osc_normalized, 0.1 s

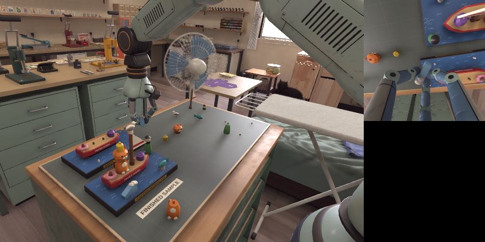R 612 -32 118, -1 -3 -100, 61 79 -3, 7, tips 0 -17 146, 6 7 143, -5 7 143. Base. Camera 136 399 433, 52 -73 -44, -80 -60 6

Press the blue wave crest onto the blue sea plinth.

[0.019, 0.160, -0.020, -0.027, 0.004, -0.216, 0.79, 0.000, 0.000, 0.000, 0.000, 0.000, 0.000, 0.000, 0.000, 0.000, 0.000, 0.000, 0.000]
